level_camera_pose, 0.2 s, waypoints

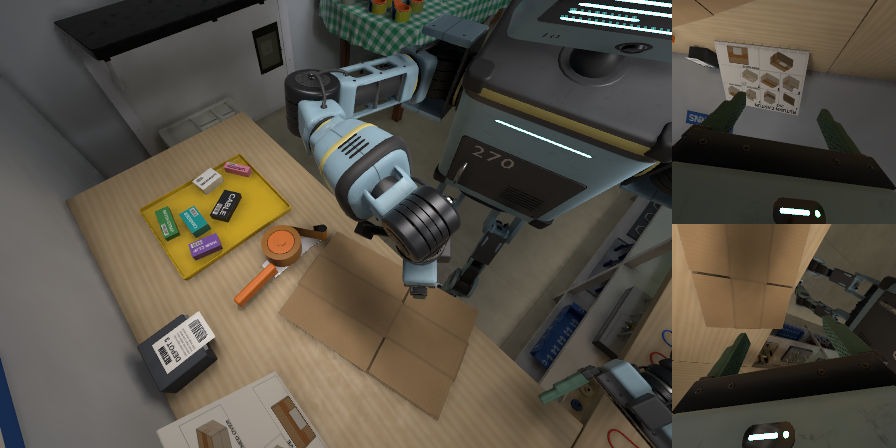R 157 510 224, 26 95 17, 11 -20 97, 102. L 363 547 -37, -79 47 -39, 44 -2 -90, 100. Base. Camera 782, 0 85 52, 100 0 0
R539627306526595517511480597102 L591637241421547461544498410100 B500500500

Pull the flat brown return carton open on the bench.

R538633305531593518536471589102 L586641241411528465530478407100
